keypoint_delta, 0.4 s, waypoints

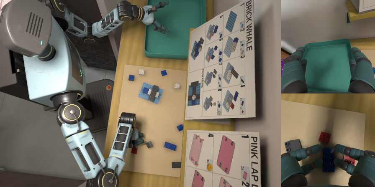R -56 1115 -29, 4 85 -53, -100 0 -9, 24, tips 19 -20 109, 19 20 110, -19 21 109, -19 -20 109. L 115 870 596, 87 47 17, 4 28 -96, 112, tips 19 66 131, 19 -66 131, -19 -66 131, -19 66 131. Base. Camera 1147, -1 97 23, 100 1 0

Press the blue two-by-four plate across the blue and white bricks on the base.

R500504500495499499504499500i500499500m500500500r500500500 L500500500499500500499500500 B500500500
